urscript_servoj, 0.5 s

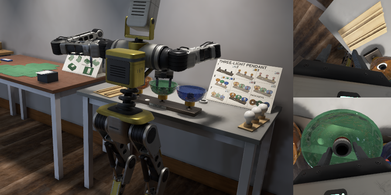R joints 95 15 -102 112 -90 79 -109, 332 2 110, 0 0 -100, 43 -91 0, 64. L joints 101 109 -88 121 94 -103 -131, 250 469 197, 0 0 -100, 60 -80 0, 66. Torso joints 403. Base. Camera -1179 -831 599, 81 51 -30, 54 -84 5
servoj([1.6522, 0.2609, -1.7781, 1.9491, -1.5694, 1.3710, -1.9007]) # right
rq_move(106) # right
servoj([1.7607, 1.9066, -1.5320, 2.1153, 1.6338, -1.7929, -2.2860]) # left
rq_move(102) # left
set_torso([0.403])
set_base([0.000, 0.000, 0.0000])

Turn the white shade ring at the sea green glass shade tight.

servoj([1.6581, 0.2574, -1.7895, 1.9479, -1.5670, 1.3599, -1.8030]) # right
rq_move(145) # right
servoj([1.7588, 1.9083, -1.5364, 2.1165, 1.6310, -1.7872, -2.2869]) # left
set_torso([0.404])
